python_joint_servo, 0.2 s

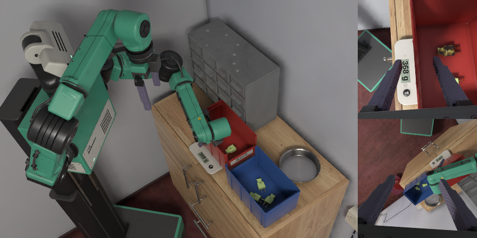R joints 151 10 -95 80 149 -106 76, 330 27 579, 0 0 -100, 0 100 0, 80. L joints 64 37 -92 92 72 -103 12, 403 231 98, -33 37 -87, 71 70 3, 56. Torso joints 868. Camera 685 -655 1356, -26 59 -76, 96 23 -14
right.servo_j([2.642, 0.182, -1.651, 1.397, 2.608, -1.842, 1.324])
right.gripper.move(0.080)
left.servo_j([1.109, 0.652, -1.600, 1.598, 1.265, -1.797, 0.218])
left.gripper.move(0.056)
torso.move(0.868)

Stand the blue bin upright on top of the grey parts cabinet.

left.servo_j([1.109, 0.652, -1.600, 1.598, 1.264, -1.797, 0.218])
